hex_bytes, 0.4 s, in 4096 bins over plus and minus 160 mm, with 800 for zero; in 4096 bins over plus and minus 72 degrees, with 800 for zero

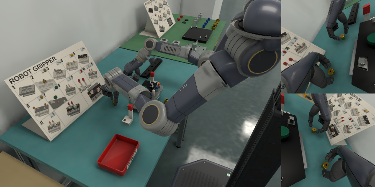R -46 667 959, 0 100 0, -96 0 -28, 32, tips 15 23 124, 24 70 125, 7 70 126, -10 40 66, -22 39 60. L -128 665 799, 0 100 0, 34 0 -94, 32, tips 14 -24 124, 24 -70 125, 6 -70 125, -10 -40 66, -21 -39 59. Base. Camera 701, 0 62 79, 100 -1 0

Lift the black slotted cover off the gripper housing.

7F17C4493800800800C3C7FE8428008007BF8008007C18008008008008008008008AC82D44E8037FF7C7A658008008008007F1801800800800800800800800800800800800800
